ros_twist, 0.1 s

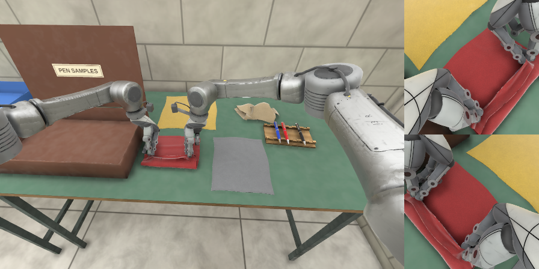R 582 -15 852, -63 12 -77, 78 12 -61, 0, tips 17 42 135, 25 54 136, 7 52 136, -11 46 60. L 610 136 851, -63 12 -77, -67 41 62, 0, tips 18 -47 134, 27 -52 135, 9 -56 137, -11 -52 132. Base. Camera 136 -10 1373, 72 -9 -69, -12 -99 0

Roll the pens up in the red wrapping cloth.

right_twist: {linear: {x: 0.013, y: -0.003, z: -0.015}, angular: {x: 0.00, y: 0.00, z: 0.00}}
right_gripper: {position: 0.000}
right_thumb: {thumb_x: 0.000, thumb_y: 0.000, thumb_z: 0.000}
right_index: {index_x: 0.000, index_y: 0.000, index_z: 0.000}
right_middle: {middle_x: 0.000, middle_y: 0.000, middle_z: 0.000}
right_ring: {ring_x: 0.000, ring_y: 0.000, ring_z: 0.000}
left_twist: {linear: {x: 0.025, y: -0.003, z: -0.011}, angular: {x: -0.01, y: 0.04, z: 0.01}}
left_gripper: {position: 0.000}
left_thumb: {thumb_x: 0.000, thumb_y: 0.000, thumb_z: 0.000}
left_index: {index_x: 0.000, index_y: 0.000, index_z: 0.000}
left_middle: {middle_x: 0.000, middle_y: 0.000, middle_z: 0.000}
left_ring: {ring_x: 0.000, ring_y: 0.000, ring_z: 0.000}
cmd_vel: {linear: {x: 0.000, y: 0.000}, angular: {z: 0.00}}
